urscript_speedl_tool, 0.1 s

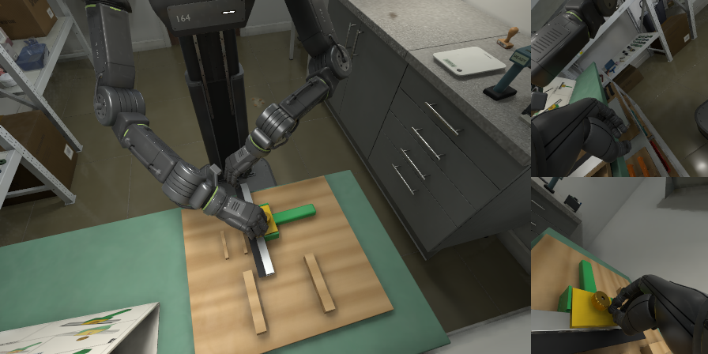R -25 565 286, 33 93 -12, 88 -36 -31, 0, tips 13 40 100, 21 41 104, 4 39 104, -8 35 51, -18 34 46. L -82 586 456, 0 100 0, 96 0 29, 12, tips 13 -27 104, 18 -52 105, 3 -51 105, -11 -52 102, -23 -54 92. Base. Camera 613, -2 79 61, 100 2 0

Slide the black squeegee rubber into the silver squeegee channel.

speedl(in_tool([0.001, 0.009, -0.016, 0.00, 0.00, 0.00]), a=5) # right
rq_move(255) # right
set_thumb([0.000, 0.000, 0.000]) # right
set_index([0.000, 0.000, 0.000]) # right
set_middle([0.000, 0.000, 0.000]) # right
set_ring([0.000, 0.000, 0.000]) # right
set_little([0.000, 0.000, 0.000]) # right
speedl(in_tool([0.022, 0.000, -0.016, 0.00, 0.00, 0.00]), a=5) # left
rq_move(218) # left
set_thumb([0.000, 0.000, 0.000]) # left
set_index([0.000, 0.000, 0.000]) # left
set_middle([0.000, 0.000, 0.000]) # left
set_ring([0.000, 0.000, 0.000]) # left
set_little([0.000, 0.000, 0.000]) # left
set_base([0.000, 0.000, 0.00])
